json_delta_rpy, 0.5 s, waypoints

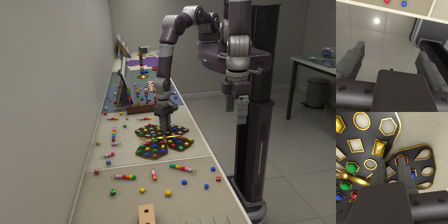R 361 103 29, -1 -1 -100, -77 -64 1, 23. L 160 491 241, 0 0 -100, 0 -100 0, 94. Base. Camera 470 1239 599, -10 -91 -40, -99 14 -6

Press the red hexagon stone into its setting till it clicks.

{"right": {"position": {"x": 0.4, "y": -1.2, "z": -0.8}, "rotation": {"roll": 0.3, "pitch": -0.2, "yaw": 0.0}}, "left": {"position": {"x": 3.0, "y": 1.3, "z": -0.8}, "rotation": {"roll": 0.0, "pitch": 0.2, "yaw": 0.0}}, "base": {"forward": 0.1, "left": 0.0, "turn_left": 0.0}}
